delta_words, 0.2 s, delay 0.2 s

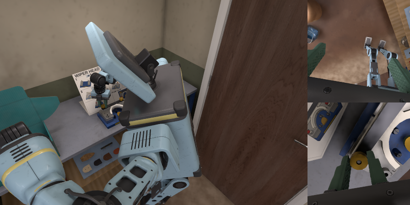R -318 814 930, 0 100 1, 99 0 -11, 29. L -342 585 295, 0 100 0, 4 0 100, 110. Base. Camera 1770, 2 64 77, 100 -3 0

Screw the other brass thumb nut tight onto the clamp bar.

R right 1 down 1 near 2 ccw 1 open 15 L right 0
